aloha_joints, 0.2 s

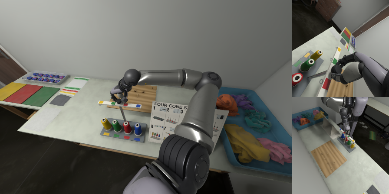R joints 139 77 47 124 88 54 -158, 456 -198 290, 0 0 -100, 91 42 1, 24, tips 13 21 105, 20 57 106, 5 58 105, -9 36 47. Torso joints 824. Base. Head -45 49. Camera 105 -58 715, 46 -47 -75, -71 -70 0
[2.418, 1.347, 0.828, 2.163, 1.528, 0.939, -2.750, 0.29, 0.013, 0.021, 0.105, 0.020, 0.057, 0.106, 0.005, 0.058, 0.105, -0.009, 0.036, 0.047, 0.824, 0.000, 0.000, 0.000, -0.791, 0.849]

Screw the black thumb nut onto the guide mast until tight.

[2.404, 1.326, 0.824, 2.149, 1.531, 0.926, -2.747, 0.11, 0.015, 0.032, 0.102, 0.019, 0.051, 0.104, 0.005, 0.054, 0.103, -0.009, 0.036, 0.047, 0.824, 0.000, 0.000, 0.000, -0.790, 0.849]
